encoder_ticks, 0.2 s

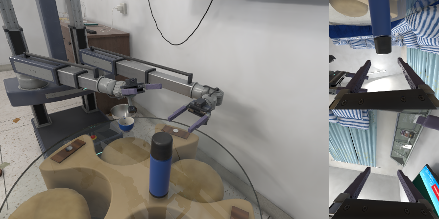R joints -27 94 94 51 39 -58, 793 74 844, 91 -9 39, 10 100 0, 80. L joints 15 201 226 -96 97 89, 881 157 725, 14 -98 -10, 99 14 0, 80. Torso joints 261. Camera 1248 -248 1097, -65 57 -51, 63 77 6
1744,94,94,2629,2491,1389,80,2224,201,226,957,3155,3061,80,261

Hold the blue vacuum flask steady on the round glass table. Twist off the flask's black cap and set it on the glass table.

1744,93,93,2629,2491,1389,80,2225,201,226,958,3156,3061,80,235
